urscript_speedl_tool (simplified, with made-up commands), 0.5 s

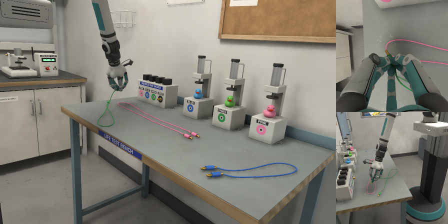R -253 254 1356, 10 90 42, -19 43 -88, 9, tips 0 -12 145, 11 -4 145, 9 9 146, -9 9 146, -11 -4 145. Base. Camera 358, 2 27 96, 100 -7 0

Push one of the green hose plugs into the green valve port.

speedl(in_tool([0.057, -0.007, 0.008, -0.04, 0.24, 0.05]), a=5)
rq_move(255)
set_thumb([0.000, 0.000, 0.000])
set_index([0.000, 0.000, 0.000])
set_middle([0.000, 0.000, 0.000])
set_ring([0.000, 0.000, 0.000])
set_little([0.000, 0.000, 0.000])
set_base([0.000, 0.000, 0.000])
